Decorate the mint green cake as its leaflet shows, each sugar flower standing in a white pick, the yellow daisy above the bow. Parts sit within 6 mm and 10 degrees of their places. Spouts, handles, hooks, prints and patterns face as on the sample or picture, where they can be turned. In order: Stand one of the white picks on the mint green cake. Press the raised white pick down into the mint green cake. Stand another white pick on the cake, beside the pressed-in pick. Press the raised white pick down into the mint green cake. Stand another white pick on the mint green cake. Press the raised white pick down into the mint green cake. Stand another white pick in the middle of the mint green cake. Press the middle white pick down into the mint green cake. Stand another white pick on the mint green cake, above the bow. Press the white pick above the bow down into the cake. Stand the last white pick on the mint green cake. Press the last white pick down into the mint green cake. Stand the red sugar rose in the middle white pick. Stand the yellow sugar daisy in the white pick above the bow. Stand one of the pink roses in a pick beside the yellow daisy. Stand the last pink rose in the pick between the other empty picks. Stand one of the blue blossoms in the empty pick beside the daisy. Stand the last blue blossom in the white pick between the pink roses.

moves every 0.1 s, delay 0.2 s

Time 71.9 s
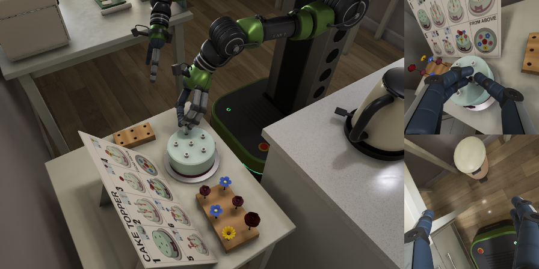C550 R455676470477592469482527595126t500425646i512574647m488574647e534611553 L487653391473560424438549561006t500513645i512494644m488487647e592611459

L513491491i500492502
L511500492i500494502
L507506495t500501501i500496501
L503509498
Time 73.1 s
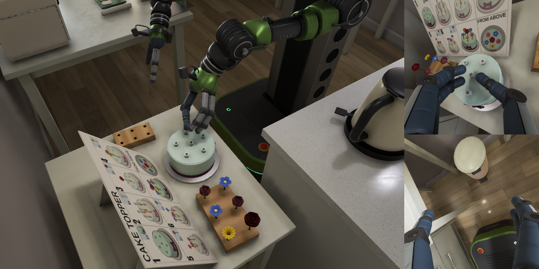C550 R455676470477592469482527595126t500425646i512574647m488574647e534611553 L491654388472559424438549561017t500517644i512482646m488482647e594611460

Lt500506502
hold
Lt500505501
Lt500505501
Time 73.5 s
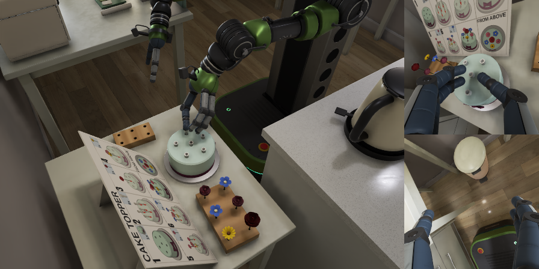C550 R455676470477592469482527595126t500425646i512574647m488574647e534611553 L491654388472559424438549561020t500519646i512482646m488482647e594611460

L501503501
L501508501
L501512501
L501514501t500503501
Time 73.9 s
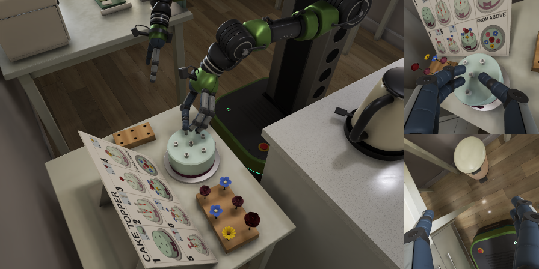C550 R455676470477592469482527595126t500425646i512574647m488574647e534611553 L491655388472559424438549561021t500520646i512482646m488482647e594611460

L501512501
L501509501
Lt500505501
Lt500507502
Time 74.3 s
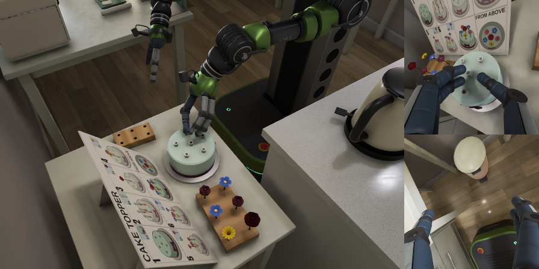C550 R455675471476592469482527595126t500425646i512574647m488574647e534611553 L491657388472559424438549561017t500517645i512482646m488482647e594611460

hold
Lt500509502
L503505500t500514502i500496500m500496500
L503501500t500522502i500490500m500490500
L502497500t500524502i500490500
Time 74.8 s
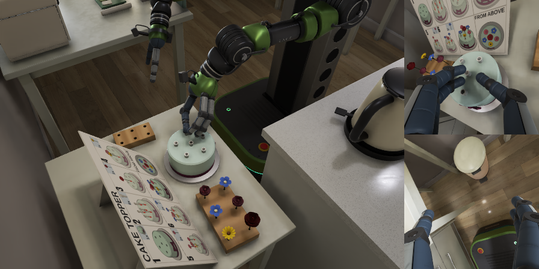C550 R455676471476592469482527595126t500425646i512574647m488574647e533611553 L491657388472559424438549561018t500517644i512482646m488482647e594611460

L502492501t500524502
L502490499501499499500t500521501
L506487491501494502500t500517501
L511487480500488504500t500510501
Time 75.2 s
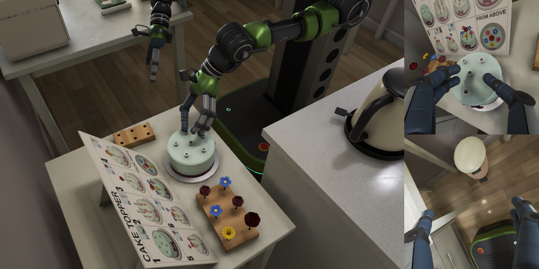C550 R455676470476592469482527595126t500425646i512574647m488574647e533611553 L492655388472559424438549561043t500533645i512472647m488473647e594611460

L518488468500483506500t500492500
L522492460499480507500t500487500
L525495454499478508500t500487500
L527497452498477508500
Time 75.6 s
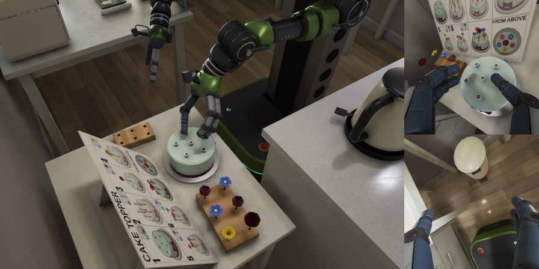C550 R455675470477592469482527595126t500425646i512574647m488574647e534611553 L496652379482558421426545550047t500536646i512472647m488472647e593611460

L528498451498477508500
L528498451497478508500
L527498450496478507500
L527498450495478507500
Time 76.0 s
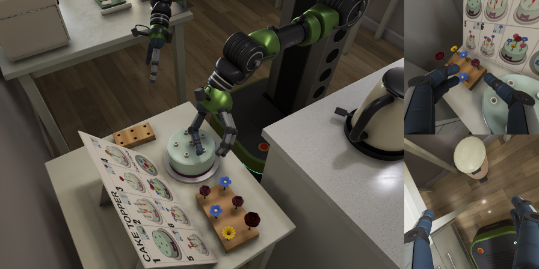C550 R455676470477592469482527595126t500425646i512574647m488574647e534611553 L506651362498556417412538528040t500529646i512472647m488472647e590611458

L527498450495478507500
L527499451495478506500
L526499452494478506500
L525501455494478505500
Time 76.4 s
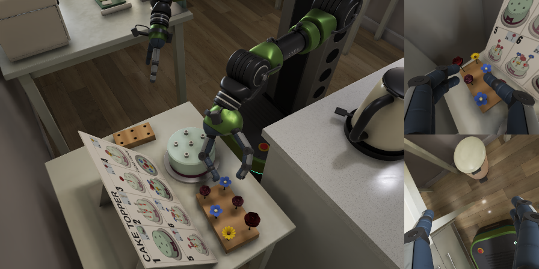C550 R455676470477592469482527595126t500425646i512574647m488574647e534611553 L515650346515552416405532503040t500529646i512472647m488472647e585611453

L520502463494481504500
L515504472495485503500
L509503484497491502500
hold
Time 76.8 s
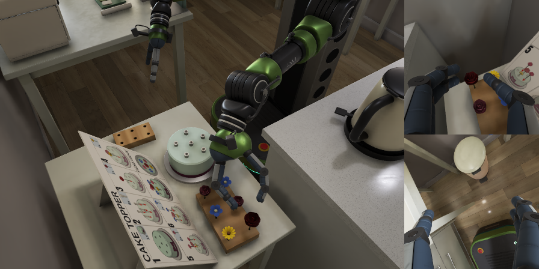C550 R455676470477592469482527595126t500425646i512574647m488574647e534611553 L523651332531548418406526480040t500529646i512472647m488472647e579610446

hold
hold
hold
L502506498
L503513496
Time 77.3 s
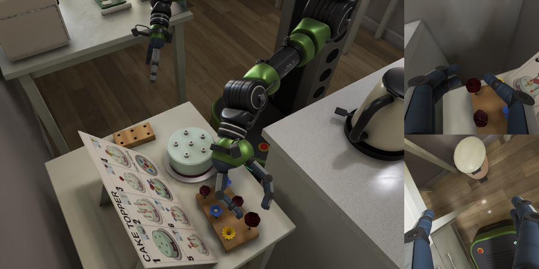C550 R455675470476592469482527595126t500425646i512574647m488574647e534611553 L524652330534547419406525476040t500529646i512472647m488472647e578609444

L504518496
L503519498
L502517499
L501515500
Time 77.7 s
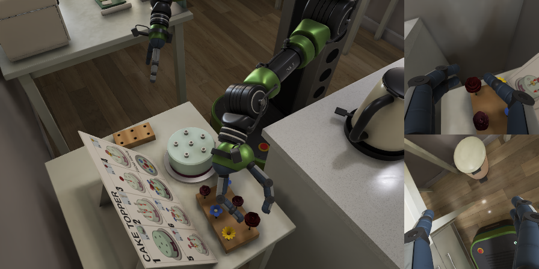C550 R455676470477592469482527595126t500425646i512574647m488574647e534611553 L525656329534547418406525476040t500529646i512472647m488472647e578609443

hold
L500505501
hold
hold
